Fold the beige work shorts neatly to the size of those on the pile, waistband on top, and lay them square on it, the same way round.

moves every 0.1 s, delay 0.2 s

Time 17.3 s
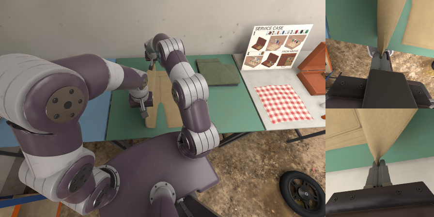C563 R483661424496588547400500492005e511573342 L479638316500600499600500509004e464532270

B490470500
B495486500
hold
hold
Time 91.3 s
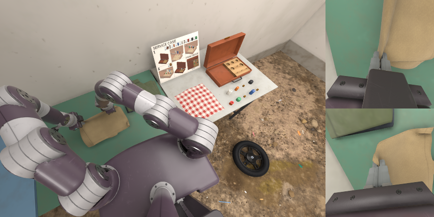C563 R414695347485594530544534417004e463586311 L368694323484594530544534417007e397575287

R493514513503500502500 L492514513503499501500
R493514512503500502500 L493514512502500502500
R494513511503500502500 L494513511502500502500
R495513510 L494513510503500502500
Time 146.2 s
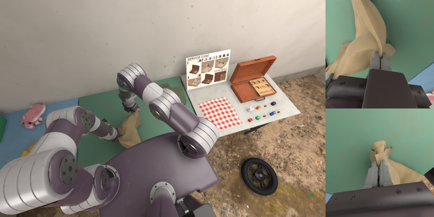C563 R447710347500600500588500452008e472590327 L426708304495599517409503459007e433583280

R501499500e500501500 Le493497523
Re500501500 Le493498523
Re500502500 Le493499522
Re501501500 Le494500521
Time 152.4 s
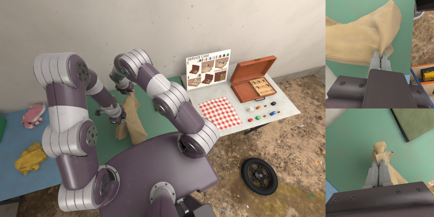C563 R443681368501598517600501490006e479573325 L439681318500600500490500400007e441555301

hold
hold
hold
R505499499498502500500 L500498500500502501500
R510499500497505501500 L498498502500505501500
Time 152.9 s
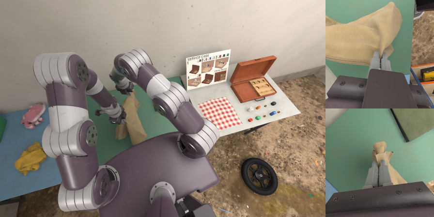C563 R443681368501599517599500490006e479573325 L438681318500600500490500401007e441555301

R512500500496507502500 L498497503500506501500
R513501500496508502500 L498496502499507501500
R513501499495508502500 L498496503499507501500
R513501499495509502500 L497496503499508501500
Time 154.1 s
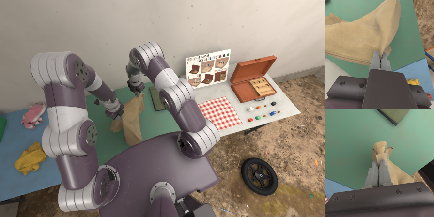C563 R458684367493600493586503449006e490572335 L434676324493600497453494412007e441554300

R507504491492513504500 L495493505499511502500
R505505489492513506500 L495493505499512502500
R504505488493511508500 L496492505499512502500
R502505486494511509500 L495491505498512501500
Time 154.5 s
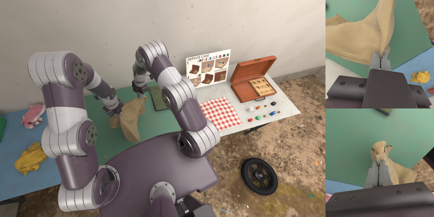C563 R462687363483597483573501431006e494573337 L431673327490599497437491423007e440553299

R501506485494512509500 L495491505498512501500
R500507484493511509500 L495491506498512501500
R499507485494511509500 L495491506498512501500
R498507486494511509500 L495490505498512502500
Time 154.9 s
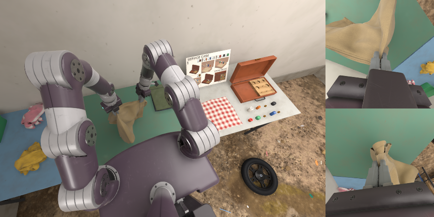C563 R462690357467592478559502419006e497575340 L428670330488599496424488436007e440552298

R496507486494511509500 L495490505498511502500
R495506487494511509500 L495490505498511501500
R494506489494511509500 L495490505498511501500
R493505490495511510500 L496490505498511501500
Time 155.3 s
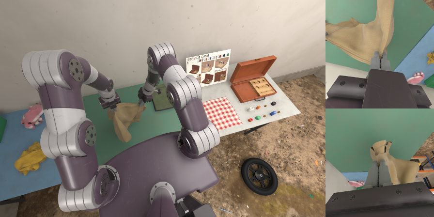C563 R461693351454586477546501411006e500579341 L426667333485599495415485449007e439551297

R491505491496510510500 L496490504498511501500
R490504492497509510500 L496490504498510501500
R489504492498508511500 L497491503498510500500
R489503492498508510500e502517496 L498492503499510499500e500500500
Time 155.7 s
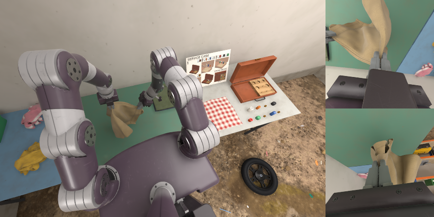C563 R457696348439576480532501405006e501585342 L424662335483598495408482464007e439550296

R488503491498507509500e502518490 L498492502499509499500e500500500
R488503491498507509500e502519486 L498492502499508500500e500500500
R489502491498506508500e502518486 L498492502499508500500e500500500
R489501491498506508500e501516486 L498492501498507500500e500500500
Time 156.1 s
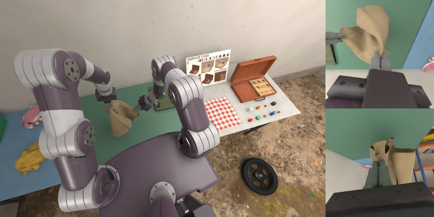C563 R452698344427566485520501402006e502592338 L423660337483598495404483478007e439549295

R489502492498505507500e500515488 L498493501499506500500e500500500
R491502494499504506500e499513491 L499495501499506499500
R495500496500503504500e499508495 L499496500
Re499503498
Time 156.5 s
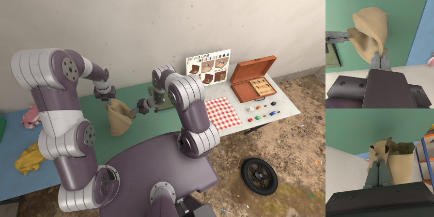C563 R447699342419558490513500401006e502598333 L422657338483598495402483488007e439548295

hold
hold
hold
hold
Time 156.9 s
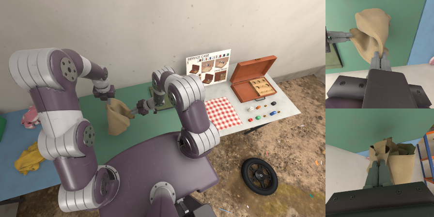C563 R446699341418557491512500401006e502598332 L422656338484599495402483489007e439548295

hold
hold
hold
hold
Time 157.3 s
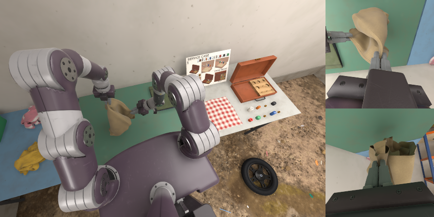C563 R447699341418557491512500401006e502598332 L422656338484599495402483489007e439548295

hold
hold
hold
R500499499500500500508
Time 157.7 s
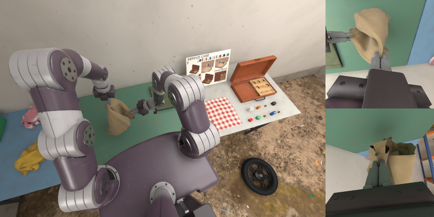C563 R447699341418557491512500401006e502598332 L422656338484599495402483489007e439548295

hold
R500499499500500500515
R499500499
R497502500500501499512
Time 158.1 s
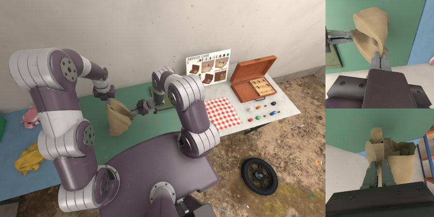C563 R446699341419557490512500401028e502598332 L422656338484599495402483489007e439548295

R495503500500502498500e498503494 Le500501502
R494504500500502498506e496504493
R494504500500502498500e496504494 Le500501501
R494504501500502498500e497504494 Le499500501
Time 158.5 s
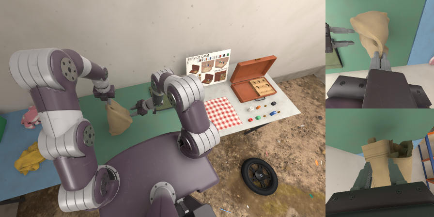C563 R444701342420559492510500400046e501600330 L422657338484599495402483489007e439548295

R494503501501502498500e496504495
R496503500e497504495 Le499501501
R498501500500501499500
R499500499
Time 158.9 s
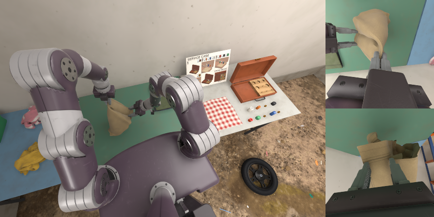C563 R442703343421561494507500400046e500601328 L422657338484599495402483489007e439548295

hold
hold
hold
hold
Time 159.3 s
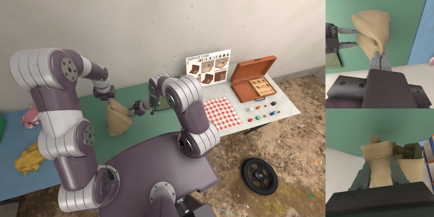C563 R441703343421561495507500400046e500602328 L422657338484599495402483489007e439548295

hold
hold
hold
hold
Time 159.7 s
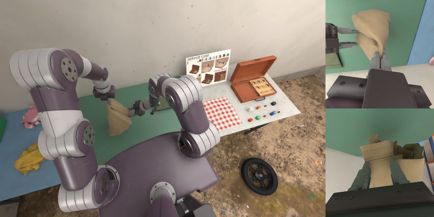C563 R441703343421561495507500400046e500602328 L422657338484599495402483489007e439548295

hold
hold
hold
hold
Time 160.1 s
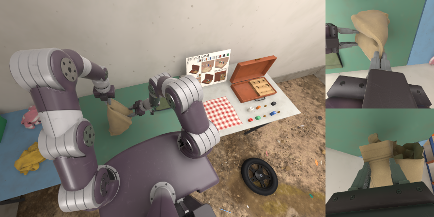C563 R441703343421561495507500400046e500602328 L422657338484599495402483489007e439548295

hold
hold
hold
hold
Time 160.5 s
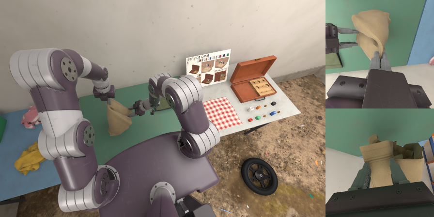C563 R441703343421561495507500400046e500602328 L422657338484599495402483489007e439548295

hold
hold
hold
hold
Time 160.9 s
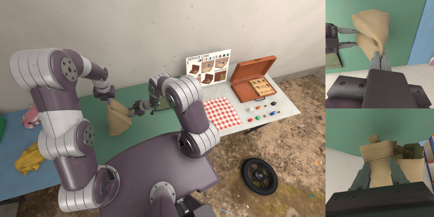C563 R441703343421561495507500400046e500602328 L422657338484599495402483489007e439548295

hold
hold
hold
hold
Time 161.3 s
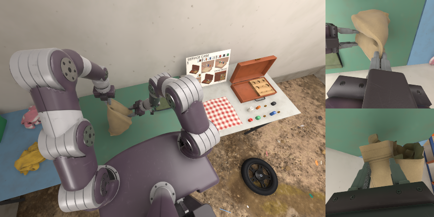C563 R441703343421561495507500400046e500602328 L422657338484599495402483489007e439548295

hold
hold
hold
hold
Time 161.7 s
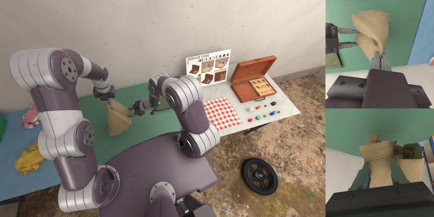C563 R441703343421561495507500400046e500602328 L422657338484599495402483489007e439548295

hold
hold
hold
hold
hold
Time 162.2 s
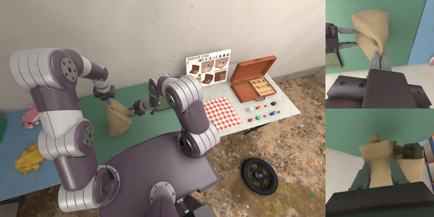C563 R441703343421561495507500400046e500602328 L422657338484599495402483489007e439548295

hold
hold
hold
hold
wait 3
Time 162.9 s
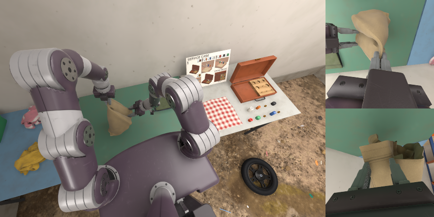C563 R441703343421561495507500400046e500602328 L422657338484599495402483489007e439548295

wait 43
R502500500501498499500 L501499499499502501500
R503501501501495498514 L501499499499504502500
R504503503500493498500e504506503 L501498499498506503500e500501501
R504503504501492497521e505506503 L500498499497507503500
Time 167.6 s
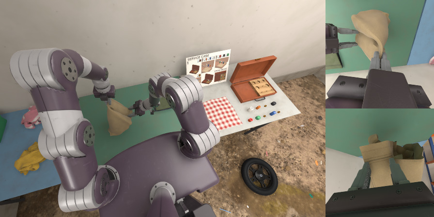C563 R442704343422563492510500401051e500602329 L422657338482598495402482492007e439549295

R505503503501491497500e503505505 L500498499497508503500e502503502
R505503503501490497500 L501498498497508503500
R505504503501490497500 L501498499497508503500
R505504503501490496500 L500499499497508503500
